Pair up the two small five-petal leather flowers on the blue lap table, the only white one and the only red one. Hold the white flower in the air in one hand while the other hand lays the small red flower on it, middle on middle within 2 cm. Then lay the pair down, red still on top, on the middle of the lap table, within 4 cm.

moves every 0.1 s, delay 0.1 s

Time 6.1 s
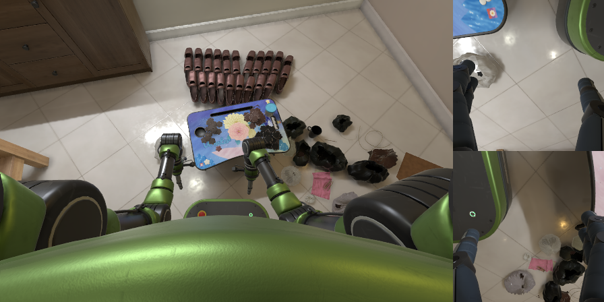C569 R526738311500600500499500600126t500425646i512574647m488574647e553651253 L442741317500600500501500400126t500575645i512426647m488426647e444651256

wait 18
R499500501500501500500t500501500i500499500m500499500 L500500500501499500500t500499500i500501500m500501500
R496502506502504500500t500509500i500491500m500491500 L500502503503495501500t500491500i500509500m500509500
R493505512503508500500t500512500i500488500m500488500 L501504507506489502500t500488500i500512500m500512500
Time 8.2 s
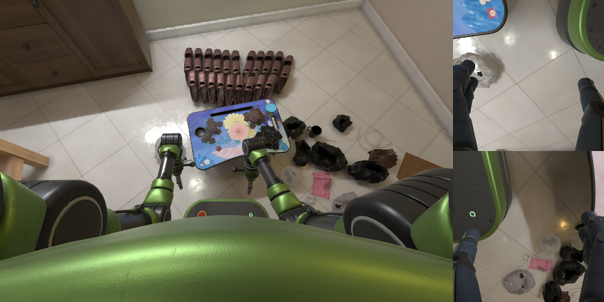C569 R526738311500600500500500600126t500426646i512573647m488573647e553651253 L442741317500600501501500400126t500574646i512427647m488427647e444651255

R490507517504511500500t500511500i500489500m500489500 L501506510508484503500t500489500i500511500m500511500
R488509520505514500500t500510499i500490499m500490499 L501507511509481504500t500489500i500511500m500511500
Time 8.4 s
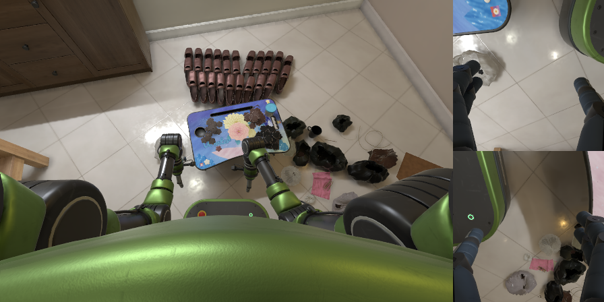C569 R524739313500600502505498600111t500435646i512563647m488563647e552651255 L442742319498600504508504400112t500565646i512436647m488436647e444651255

R487508521505515500500t500511500i500489500m500489500 L501506511509479504500t500489500i500511500m500511500
R487508520505516501500t500511500i500489500m500489500 L501506510509479503500t500489500i500511500m500511500
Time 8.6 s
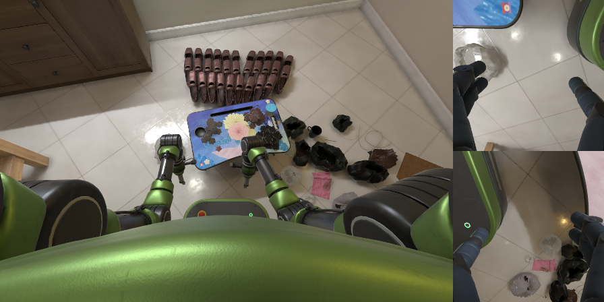C569 R522741317501600505514495599099t500441646i512557647m488557647e551650258 L442743321495599509520510403100t500559646i512442647m488442647e444651254

R487507520504516501500t500512500i500488500m500488500 L501505509509478502500t500489500i500511500m500511500
R487506520504516501500t500511497i500489496m500489496 L501504508508478502500t500489497i500511496m500511496
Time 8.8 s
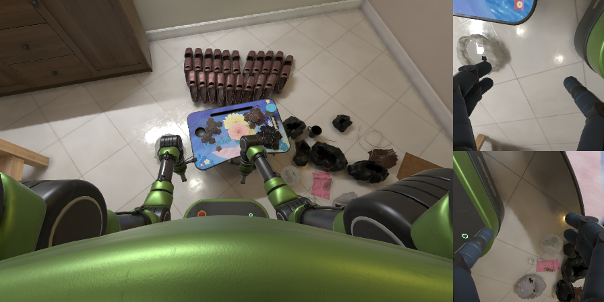C569 R520742321501600507523493597086t500448646i512551647m488551647e551650260 L443744323492599513532515407086t500552646i512449647m488449647e444651253

R487505519503516501500t500511492i500489491m500489491 L501503507507477501500t500489493i500511492m500511492
R488505518503516501500t500513485i500487485m500487485 L502503507507477501500t500488487i500513486m500513486
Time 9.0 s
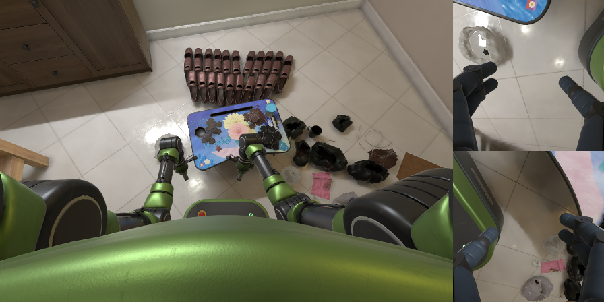C569 R518743324501600509533491594070t500455644i512543645m488543645e550650263 L443745324488598517544520413071t500545644i512457645m488457645e444651252

R489505517502516501500t500507495i500498500m500498500 L502503505506477500500t500492494i500503499m500503499
R489504518502516501500t500510497i500494499m500494499 L502503504506477500500t500490497i500506499m500506499
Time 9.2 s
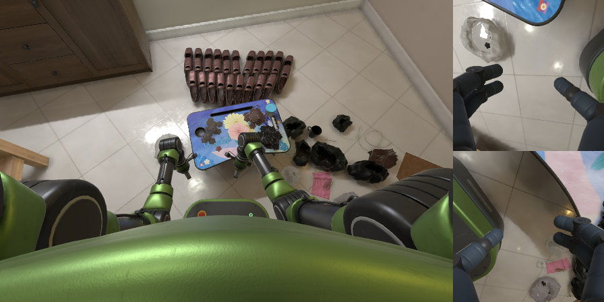C569 R515744328502599511542490590053t500464635i512534636m488534636e549649265 L443745326485597519556524421055t500537637i512465637m488465637e444651251

R489503517502516501500t500503495i500497494m500497494 L502502503505477499500t500497494i500503494m500503494
R489503516502516501500t500506497i500494496m500494496 L502502503504477499500i500502493m500502493
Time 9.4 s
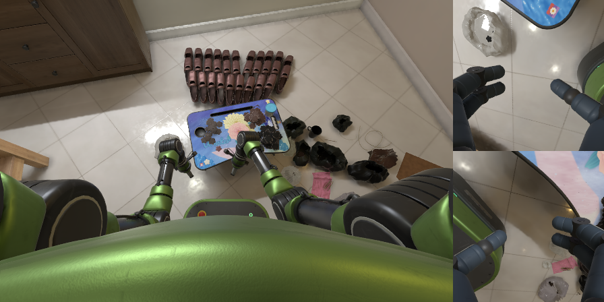C569 R513745331503599511551489586049t500467636i512534639m488534639e548649268 L443746326483597519567526430050t500533636i512466639m488466639e444651250

R489503515501516501500t500511495i500492497m500492497 L502501503504477498500t500501495i500501494m500501494
R490502515501517501500t500497500i500502500m500502500 L503501502503477497500t500496498i500502499m500502499
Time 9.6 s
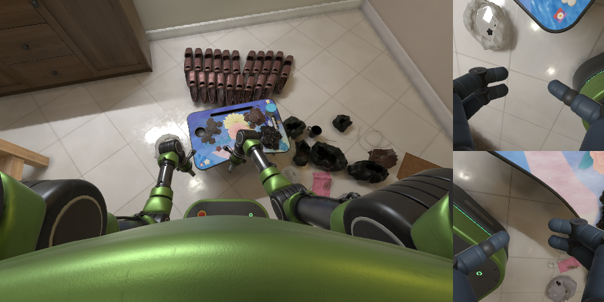C569 R512746334503599512559488580043t500470632i512531634m488531634e547648270 L443746327481596519576527441048t500533631i512468633m488468633e444651249

R490502515500517502500t500504495i500496495m500496495 L503501501503477497500t500489496i500508498m500508498
R490502514500516502500t500493499i500504497m500504497 L504501500502477497500t500497498i500502498m500502498
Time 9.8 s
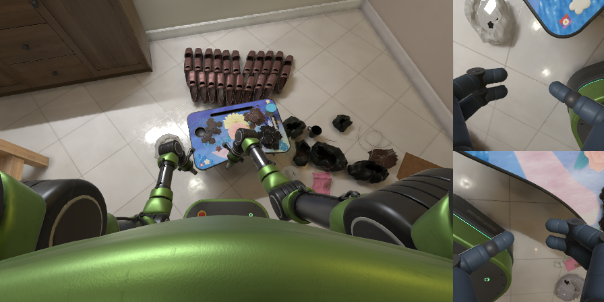C569 R510746336504599512567488574039t500472631i512529634m488529634e546648272 L444747328480596518584527453044t500531630i512469632m488469632e444651248

R490501514500516502500t500496499 L504501500502477497500t500504500i500498499m500498499
R491501513500516502500 L505501500502477496500
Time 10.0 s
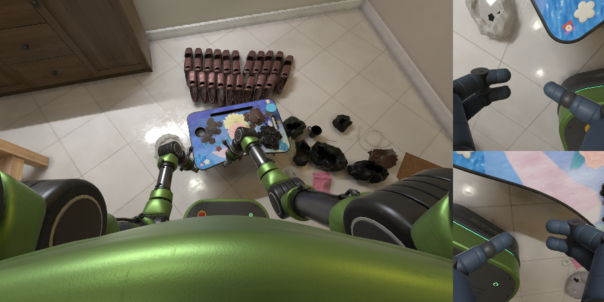C569 R508747339504599511574490567041t500471629i512529631m488529631e545647275 L444747328479596516590526466037t500527628i512472630m488472630e444651247

R491500513499517502500 L505500500501477495500
R491500512499517502500 L505500499501477495500
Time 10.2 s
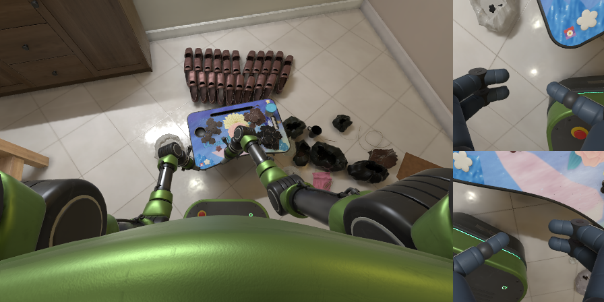C569 R506747341504599510580491559046t500468630i512531631m488531631e544647276 L445747328479597514595524479045t500531629i512469631m488469631e444651246

R491500512499516502500 L506500499500477494500
R490500512499516502500 L507500498500478494500
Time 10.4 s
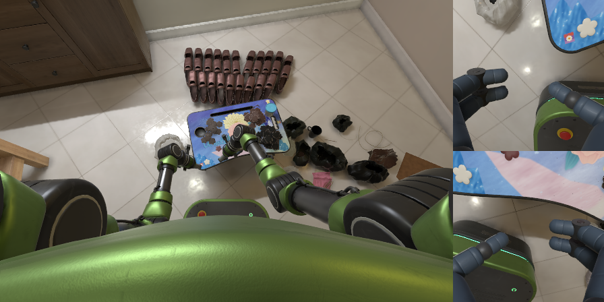C569 R505747344504600509586492550046t500468630i512532631m488532631e544646278 L446747328480597511598521493046t500532629i512469631m488469631e444651245

R491500511498516502500 L507499499500478493500
R491499512498516502500 L507499499500478493500
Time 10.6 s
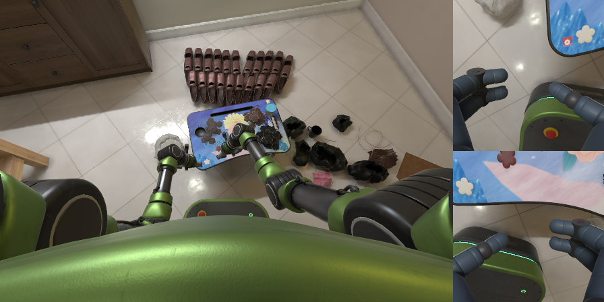C569 R503747346504600508591493542046t500468630i512532631m488532631e543645281 L448747327483598508598517506046t500532629i512469631m488469631e444651244

R491499511498516502500 L508499499499477493500
R491499511498516502500 L508499499499478493500
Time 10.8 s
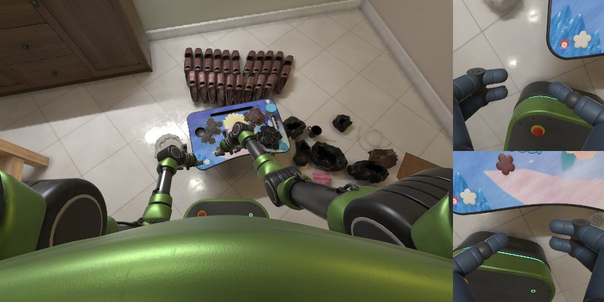C569 R501747348503600506594495533046t500468630i512532631m488532631e542644283 L449747327486599506597513520046t500532629i512469631m488469631e444651243

R491498511497516502500 L509499499499478492500
R491498510497516503500 L509498499499478492500
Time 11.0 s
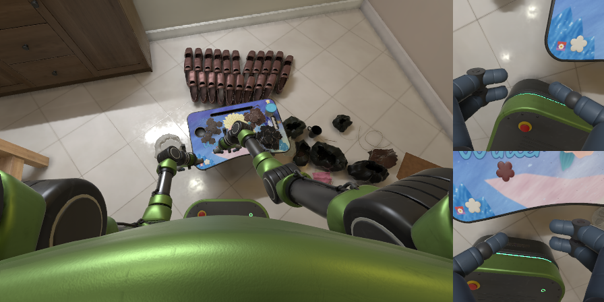C569 R500747350503600504597496523046t500468630i512532631m488532631e541643285 L450747327490599503594509533046t500532629i512469631m488469631e444651243

R492498509498515503500 L509498500498480492500
R493498508498513502500 L508498500498483493500
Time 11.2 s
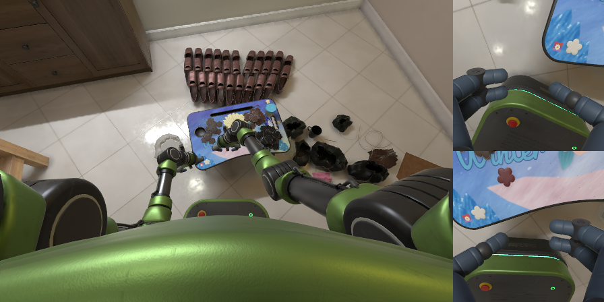C569 R498747352501600502599498514046t500468630i512532631m488532631e540643286 L452747327494600501589504545046t500532629i512469631m488469631e444650242

R496499505499508501500 L505498500499489495500
hold
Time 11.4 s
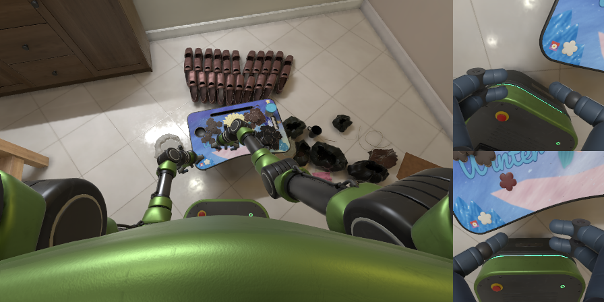C569 R497747353500600500600500506046t500468630i512532631m488532631e540642288 L454747327499600500584501554046t500532629i512469631m488469631e444650241

hold
R500499499
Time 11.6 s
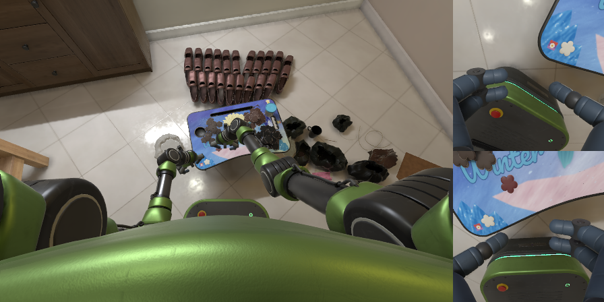C569 R496747353500600500600500504046t500468630i512532631m488532631e540642288 L454747327500600499583500556046t500532629i512469631m488469631e444650241

hold
hold
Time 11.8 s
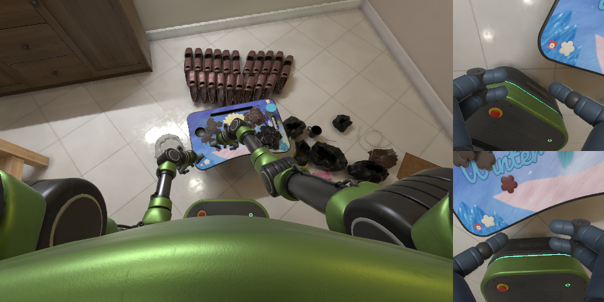C569 R496747353500600500600500504046t500468630i512532631m488532631e540642287 L454747327500600500583500556046t500532629i512469631m488469631e444650241

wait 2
Re501504498 Le500503498
Re502508496
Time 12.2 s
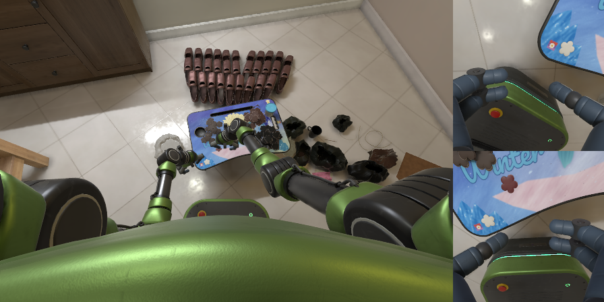C569 R496747353500600500600500504046t500468630i512532631m488532631e540642287 L454747327500600500583500556046t500532629i512469631m488469631e444651241

Re503510494
R500498500e503511494 Le500508496
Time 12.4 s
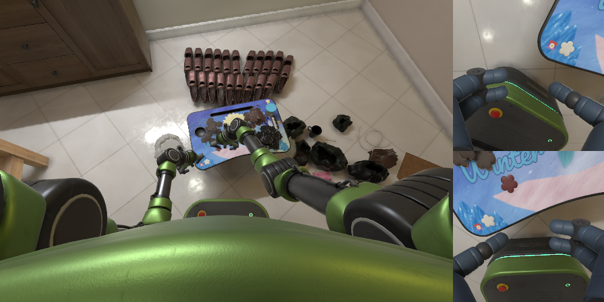C569 R496746353500600500600500504046t500468630i512532631m488532631e540644286 L454746327500600500583500556046t500532629i512469631m488469631e444651240

Re503512493 Le500509496
Re503514493 Le500510495
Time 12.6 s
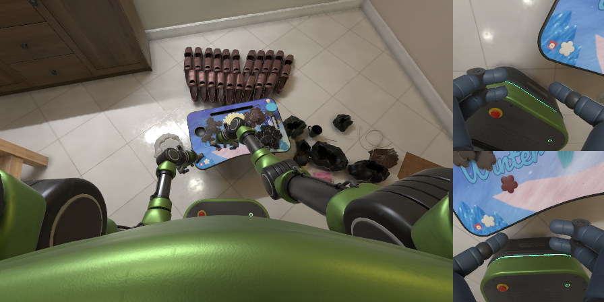C569 R498748351500600500600500504046t500468630i512532631m488532631e541648282 L455748325500600500583500556046t500532629i512469631m488469631e445655237

Re503516492 Le500512495
Re503517492 Le500513494
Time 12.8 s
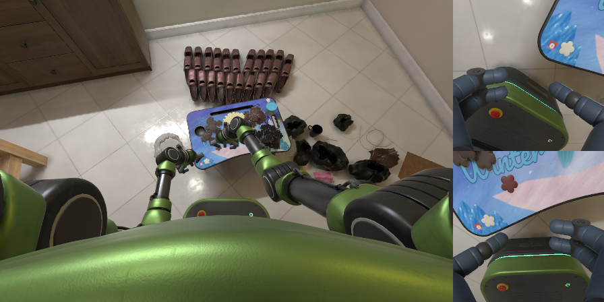C569 R497746351500600500600500504046t500468630i512532631m488532631e542649281 L455747325500600500583500556046t500532629i512469631m488469631e445655237

Re504519492 L500499499e500514494
Re503520492 Le500515494
